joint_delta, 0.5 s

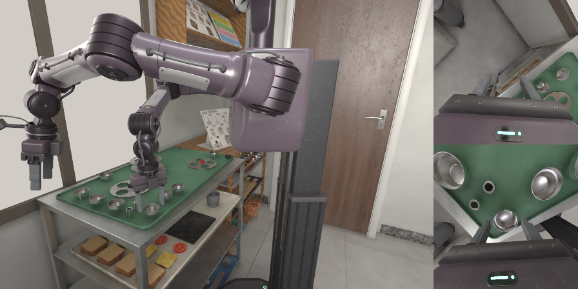R joints 89 10 -112 95 -68 -3 50, 409 4 52, 0 0 -100, -82 -57 0, 68. L joints 104 11 -116 55 -73 16 -29, 661 129 202, 17 4 -99, 27 -96 0, 64. Torso joints 755. Base. Camera 201 698 464, -3 -96 -27, -100 2 1

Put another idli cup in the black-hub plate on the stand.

R488497493488509492497481 L500500500500500500500500 B500500500
